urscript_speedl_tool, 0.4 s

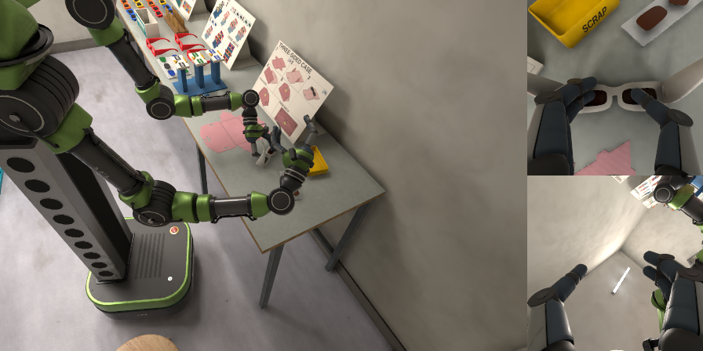R 132 589 699, -14 -21 97, -82 57 1, 79, tips 0 -49 145, 12 47 146, -12 47 146. L 96 928 913, 59 76 -28, -56 14 -82, 49, tips 0 31 144, 12 -33 146, -12 -37 149. Base. Camera 949, 6 76 65, 100 -8 0

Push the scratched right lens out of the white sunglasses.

speedl(in_tool([0.002, 0.000, 0.000, 0.00, 0.00, 0.00]), a=5) # right
rq_move(94) # right
set_thumb([0.000, 0.000, 0.000]) # right
set_index([0.000, 0.000, 0.000]) # right
set_middle([0.000, 0.000, 0.000]) # right
speedl(in_tool([0.025, -0.006, -0.031, -0.03, 0.00, -0.02]), a=5) # left
rq_move(146) # left
set_thumb([0.000, 0.007, 0.001]) # left
set_index([0.000, 0.000, 0.000]) # left
set_middle([0.000, 0.004, -0.002]) # left
set_base([0.000, 0.000, 0.000])
